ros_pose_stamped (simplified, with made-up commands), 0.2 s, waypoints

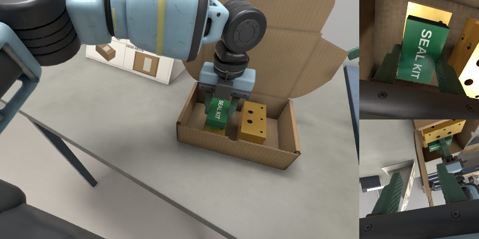R 650 -217 197, -8 76 -64, -99 -2 11, 50. L 555 35 53, 0 0 -100, 1 -100 0, 48. Base. Head 19 47. Camera 214 26 370, 65 22 -73, 32 -95 0
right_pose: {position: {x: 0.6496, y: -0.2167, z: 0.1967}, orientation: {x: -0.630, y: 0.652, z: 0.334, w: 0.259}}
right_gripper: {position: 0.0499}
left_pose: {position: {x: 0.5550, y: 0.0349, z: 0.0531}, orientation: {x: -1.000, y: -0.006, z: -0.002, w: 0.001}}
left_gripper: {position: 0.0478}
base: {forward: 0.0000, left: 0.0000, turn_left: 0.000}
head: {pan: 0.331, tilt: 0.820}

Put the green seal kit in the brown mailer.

right_pose: {position: {x: 0.6501, y: -0.2165, z: 0.1964}, orientation: {x: -0.630, y: 0.652, z: 0.334, w: 0.259}}
left_pose: {position: {x: 0.5542, y: 0.0345, z: 0.0501}, orientation: {x: -1.000, y: -0.005, z: 0.004, w: 0.004}}
left_gripper: {position: 0.0638}
base: {forward: 0.0000, left: 0.0001, turn_left: 0.001}
head: {pan: 0.329, tilt: 0.820}
